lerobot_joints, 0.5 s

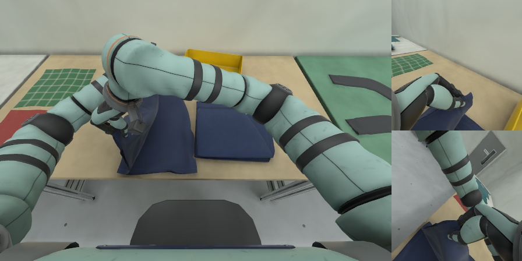R joints 82 7 -51 102 99 -95 40, 310 187 214, 0 0 -100, 0 100 0, 0, tips 13 30 105, 18 40 105, 4 42 107. L joints 61 38 -46 79 40 -81 152, 702 190 121, 61 -42 -67, -49 -87 10, 0, tips 14 -34 105, 19 -43 106, 3 -40 105. Torso joints 265. Base. Head 0 52. Camera 121 2 528, 54 0 -84, 0 -100 0
{"right_j1.pos": 82.3, "right_j2.pos": 7.5, "right_j3.pos": -51.4, "right_j4.pos": 101.5, "right_j5.pos": 98.5, "right_j6.pos": -94.9, "right_j7.pos": 40.3, "right_grip.pos": 0, "right_thumb_x.pos": 12.8, "right_thumb_y.pos": 30.2, "right_thumb_z.pos": 105.1, "right_index_x.pos": 18.1, "right_index_y.pos": 40.5, "right_index_z.pos": 105.0, "right_middle_x.pos": 3.7, "right_middle_y.pos": 41.7, "right_middle_z.pos": 106.6, "left_j1.pos": 60.8, "left_j2.pos": 37.9, "left_j3.pos": -45.8, "left_j4.pos": 78.7, "left_j5.pos": 40.4, "left_j6.pos": -80.8, "left_j7.pos": 152.2, "left_grip.pos": 0, "left_thumb_x.pos": 13.9, "left_thumb_y.pos": -34.4, "left_thumb_z.pos": 105.4, "left_index_x.pos": 18.7, "left_index_y.pos": -43.4, "left_index_z.pos": 105.9, "left_middle_x.pos": 3.0, "left_middle_y.pos": -39.6, "left_middle_z.pos": 105.5, "t1.pos": 265.3, "forward.pos": 0.0, "left.pos": 0.0, "turn_left.pos": 0.0, "pan.pos": -0.1, "tilt.pos": 51.6}

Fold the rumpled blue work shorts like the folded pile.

{"right_j1.pos": 76.2, "right_j2.pos": 16.2, "right_j3.pos": -52.7, "right_j4.pos": 112.5, "right_j5.pos": 95.0, "right_j6.pos": -88.2, "right_j7.pos": 38.2, "right_grip.pos": 0, "right_thumb_x.pos": 17.5, "right_thumb_y.pos": 65.8, "right_thumb_z.pos": 85.6, "right_index_x.pos": 14.2, "right_index_y.pos": 17.5, "right_index_z.pos": 91.8, "right_middle_x.pos": 4.4, "right_middle_y.pos": 27.6, "right_middle_z.pos": 98.4, "left_j1.pos": 61.5, "left_j2.pos": 34.8, "left_j3.pos": -46.5, "left_j4.pos": 77.1, "left_j5.pos": 38.1, "left_j6.pos": -85.0, "left_j7.pos": 155.7, "left_grip.pos": 0, "left_thumb_x.pos": 17.9, "left_thumb_y.pos": -70.1, "left_thumb_z.pos": 84.9, "left_index_x.pos": 14.9, "left_index_y.pos": -18.9, "left_index_z.pos": 92.7, "left_middle_x.pos": 4.7, "left_middle_y.pos": -28.6, "left_middle_z.pos": 98.4, "t1.pos": 264.8, "forward.pos": 0.0, "left.pos": -0.2, "turn_left.pos": 0.0, "pan.pos": 0.0, "tilt.pos": 51.4}
